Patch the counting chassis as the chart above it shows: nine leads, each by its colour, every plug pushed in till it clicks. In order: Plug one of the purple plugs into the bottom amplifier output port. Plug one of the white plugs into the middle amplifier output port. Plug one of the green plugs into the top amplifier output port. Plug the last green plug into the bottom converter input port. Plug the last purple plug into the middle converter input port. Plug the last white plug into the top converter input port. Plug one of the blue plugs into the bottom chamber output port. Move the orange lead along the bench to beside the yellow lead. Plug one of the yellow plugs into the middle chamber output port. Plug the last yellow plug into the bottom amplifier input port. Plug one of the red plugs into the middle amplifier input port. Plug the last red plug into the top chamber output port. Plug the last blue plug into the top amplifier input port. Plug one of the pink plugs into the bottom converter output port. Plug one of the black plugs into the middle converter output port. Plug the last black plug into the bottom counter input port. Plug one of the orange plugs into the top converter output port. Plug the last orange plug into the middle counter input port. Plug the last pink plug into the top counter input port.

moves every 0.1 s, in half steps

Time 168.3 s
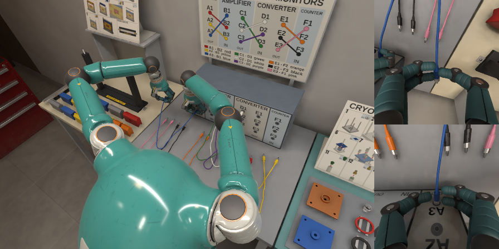C547 R492699456507599511415500553017t500482630i512516631m488516631e521641383 L452687466507599511404504527004t500512629i512491630m488490631e379622434

R495470481 L506524498
R497470477498502501500 L510544497
R502478473498504501500 L515566496
R503486472500506500500 L517582499e524518517
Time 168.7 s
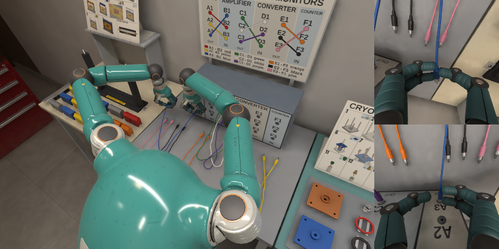C547 R492694450507599511417500555018t500482630i512517631m488517631e527638382 L454699466507599511404503527004t500512629i512491630m488490631e381625436

R504494476 L518580506
R503498482498504501500 L517568515
R503500490 L509554518
L508536519
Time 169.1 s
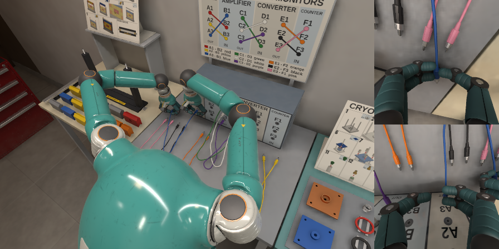C547 R492693447507599511418500557018t500482630i512517631m488517631e532637381 L457713469506599511404503527004t500512629i512491630m488490631e386630440

L504524512
L501514504m500513493
L498506501t500491494i500506496m500508495
L500502500t500500498i500498499m500499498
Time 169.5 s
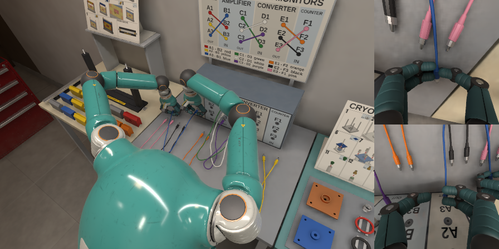C547 R492693447507599510418500557018t500482630i512517631m488517631e532637381 L457715470507599511404503527004t500512629i512491630m488490631e388632441

Lt500506501i500493501m500493500
Lt500507501i500492501m500493500
Lt500507501i500492501m500493500
Lt500503501m500497500
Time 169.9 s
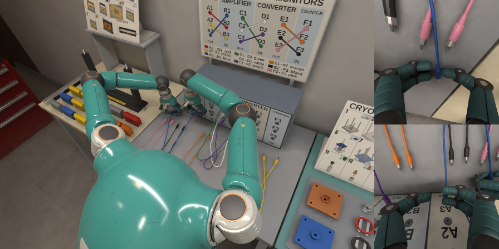C547 R492693447507599510418500557018t500482630i512517631m488517631e532637381 L458715470507599511404503527018t500518629i512483630m488483630e388632441

Lt500502501
hold
hold
L500500500i500499501
L500494500i500500501
